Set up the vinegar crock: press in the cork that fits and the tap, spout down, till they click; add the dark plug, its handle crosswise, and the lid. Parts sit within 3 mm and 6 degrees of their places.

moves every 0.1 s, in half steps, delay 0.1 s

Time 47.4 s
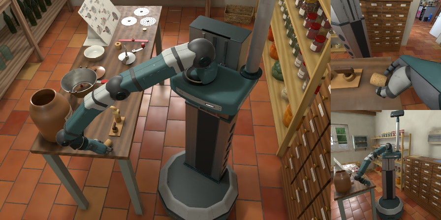C549 R408788448515580558584521449027t515518624i516576625m506544574e442688448

R500470500502502501500
R498462499505508503500
R501464498512516507500
R501470498520528514500
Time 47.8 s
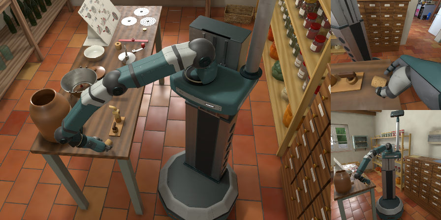C549 R408782448516579560581524447027t515518624i516576625m506544574e441681447

R501476498526542522500
R501482498530552527500
R502484501530558532500
R501486503526562534500
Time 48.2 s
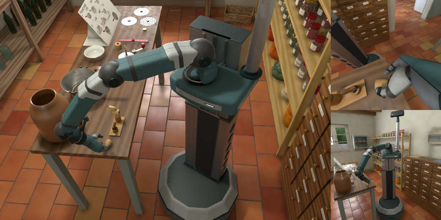C549 R409777448524569568555548432027t515518624i516576625m506544574e440669447

R500486504524562535500t500499500i500501500
R500488504520564533500
R500490507517564533500
R499490509513566533500
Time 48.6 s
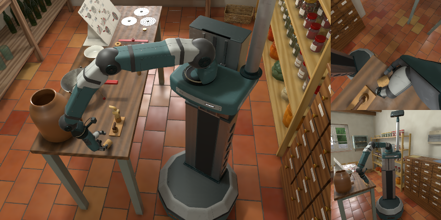C549 R409775448539566565506568427028t515517624i515577625m506544574e440656449

R501490510510566534500
R501492510506566534500
R501492510504566533500
R503494511500568532500
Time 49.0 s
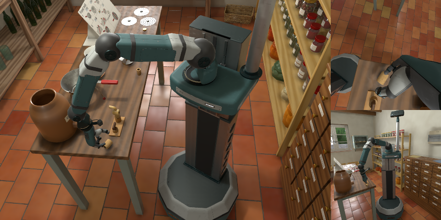C549 R410773449550575544450566445028t515517624i515577625m506544574e442640454

R504494514496568535500
R504496514493566535500
R505498515489564535500
R506500513486564536500
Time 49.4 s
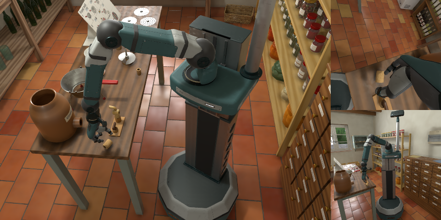C549 R411773451546587519418550472028t515517624i515577625m506544574e444633457

R507502516481564535500
R507504516479562536500
R509508517476560537500
R509512517473558538500
